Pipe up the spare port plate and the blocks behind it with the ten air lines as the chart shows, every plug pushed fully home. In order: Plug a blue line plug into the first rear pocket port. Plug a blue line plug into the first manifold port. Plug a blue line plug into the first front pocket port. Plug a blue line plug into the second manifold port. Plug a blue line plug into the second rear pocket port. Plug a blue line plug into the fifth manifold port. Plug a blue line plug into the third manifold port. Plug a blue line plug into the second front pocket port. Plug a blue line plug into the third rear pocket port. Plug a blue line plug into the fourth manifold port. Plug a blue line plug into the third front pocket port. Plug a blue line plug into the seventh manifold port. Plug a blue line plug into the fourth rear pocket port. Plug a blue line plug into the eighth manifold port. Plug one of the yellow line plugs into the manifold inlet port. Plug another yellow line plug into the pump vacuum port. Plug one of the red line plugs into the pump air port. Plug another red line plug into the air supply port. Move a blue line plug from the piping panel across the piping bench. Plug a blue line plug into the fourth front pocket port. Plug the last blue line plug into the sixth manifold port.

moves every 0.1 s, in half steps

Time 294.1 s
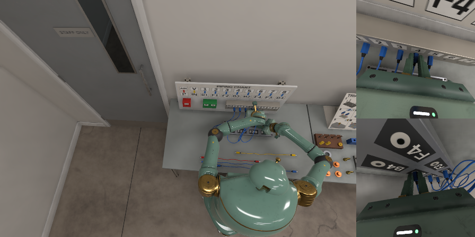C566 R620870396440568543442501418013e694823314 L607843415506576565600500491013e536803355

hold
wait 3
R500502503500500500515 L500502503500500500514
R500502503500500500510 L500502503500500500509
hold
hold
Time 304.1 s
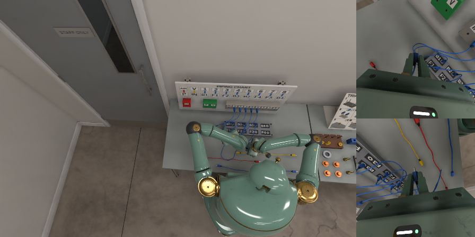C566 R590845345480596521458510410013e673800340 L551838373465575556585501552013e502775355

R441482560518514552500 L560494576501552498500e470586502
R460492568519516550500 L557498574503552500500
R478502574518516549500 L552500570504548498500
R493508565515512539500 L544500557502538497500
R500508548512508530500 L532500540501528498500
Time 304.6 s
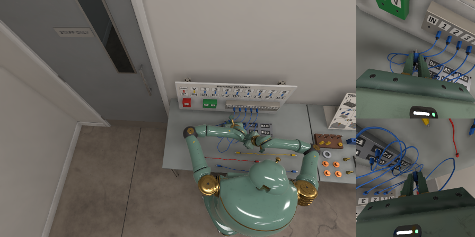C566 R581843363446575538444502417013e679819330 L565837392492575566599500512013e498794355

R502504527508506516500 L517500518503516500500
L505500504
R500502500
L498502499498500499500
hold
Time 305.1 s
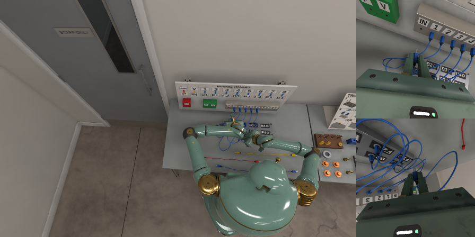C566 R581844367442570542442500419013e681823327 L567837395497574567600500505013e497796355

L501500498
hold
B499498500
B497491500
B493481500
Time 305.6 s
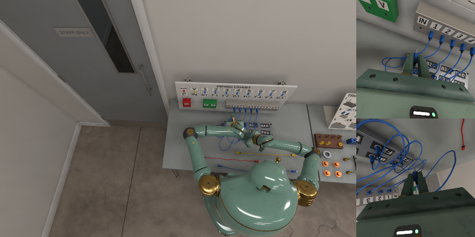C566 R582844366442570542442500419013e683823326 L568838394497574567600500505013e499796354

B490471501
B488464501
B486460500
B485458500
B486458501
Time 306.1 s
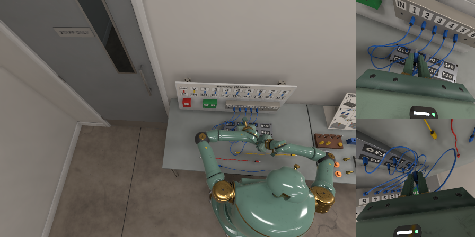C566 R601844357442570542442500419013e701823318 L588838386497574567600500505013e517796345

B487461501
B489467500
B492476500
B495486500
hold
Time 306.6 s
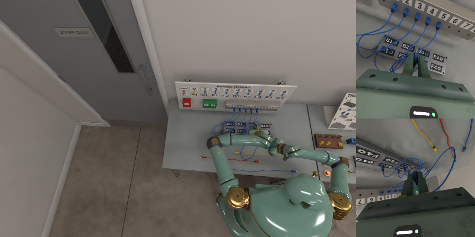C566 R616844351442570542442500419013e716823311 L603837379497574567600500505013e532796339

hold
hold
hold
hold
hold
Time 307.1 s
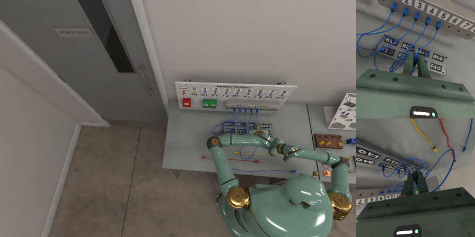C566 R616844351442570542442500419013e716823311 L603837379497574567600500505013e532796339

hold
hold
hold
R505482519
R513464543
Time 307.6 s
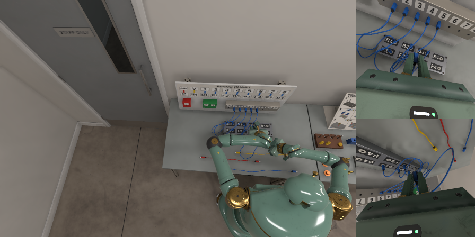C566 R616843352442570542442500419013e716822312 L603838379497574567600500505013e532796339

R519458567
R522466583
R522504586502500501500
R520544579
R514568564
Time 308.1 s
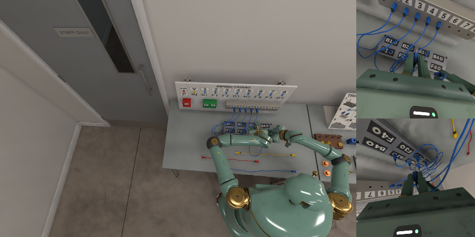C566 R622841373441570541443500418013e715818315 L603838379497574567600500505013e532796339

R503574548
R493574532
R487570520
R483558512
R485546506
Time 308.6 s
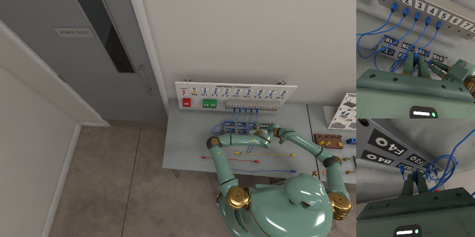C566 R620860383441570541442500418013e708827314 L603838379497574567600500505013e532796339

R490530503
R497512500
R498502499
hold
hold
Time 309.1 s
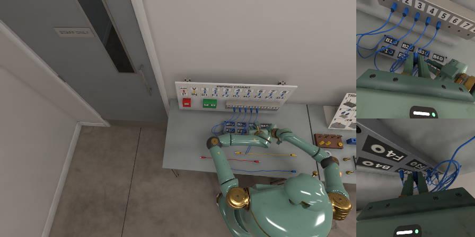C566 R619864383442570542442500418013e706829314 L603838379497574567600500505013e532796339

hold
hold
hold
hold
R500502497
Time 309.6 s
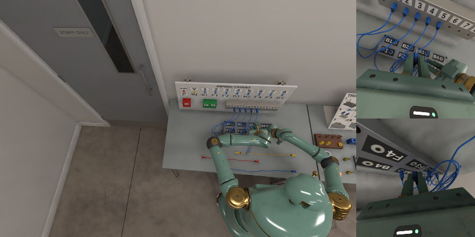C566 R619864383442570542442500418013e706829314 L603838379497574567600500505013e532796339

R500504497
R500506497
R500508497
R500510497
R500510500
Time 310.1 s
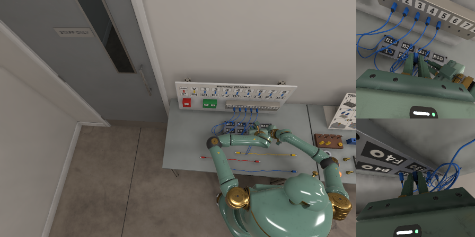C566 R619866383441570542442500418013e706830313 L603838379497574567600500505013e532796339

R500508500
R501508498
R500512497
R500514497
R500514497
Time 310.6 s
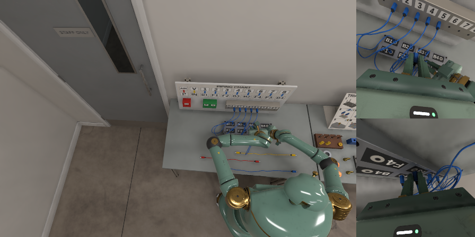C566 R619868383441569542442501419013e706831313 L603837379497574567600500505013e532796339

R500514497
R500518497
R500520497
R500522497
R500520497
